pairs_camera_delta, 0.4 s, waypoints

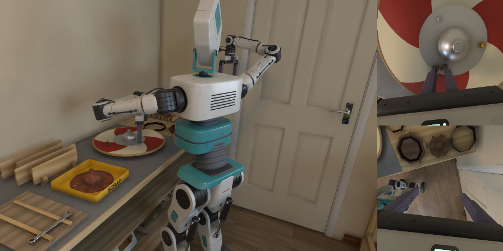R 253 -293 1771, -5 94 35, 74 -19 64, 128. L -289 84 1581, -5 94 35, -17 -35 92, 20. Base. Camera 684, 5 -94 -35

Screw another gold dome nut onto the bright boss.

R: position x=+0 y=+0 z=+0 | L: position x=-1 y=+0 z=+0 rotation rx=+0.6 ry=-11.0 rz=-4.1 grip=-20 | base forward=+0 left=+0 turn_left=+0.0
